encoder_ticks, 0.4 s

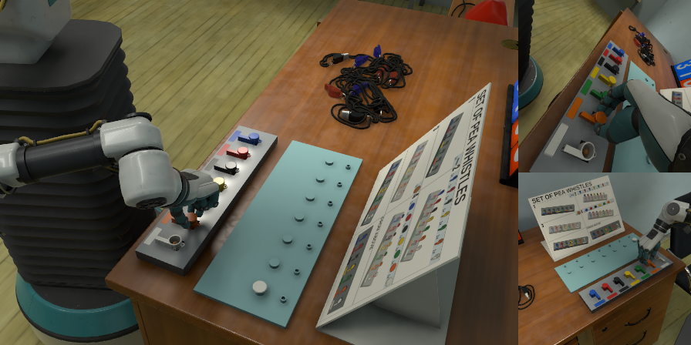R joints 5 61 106 95 -75 -57, 404 -360 47, 1 5 -100, 35 93 5, 18, tips 15 29 124, 24 62 125, 6 62 126, -10 41 61, -21 40 55. Torso joints 282. Camera 570 -971 701, -5 75 -66, 100 7 0
2100,2738,3258,3124,1196,1397,18,15,29,124,24,62,125,6,62,126,-10,41,61,-21,40,55,282

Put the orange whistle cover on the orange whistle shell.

2099,2738,3258,3123,1197,1397,23,15,26,125,24,65,125,6,66,126,-10,41,61,-21,40,55,282
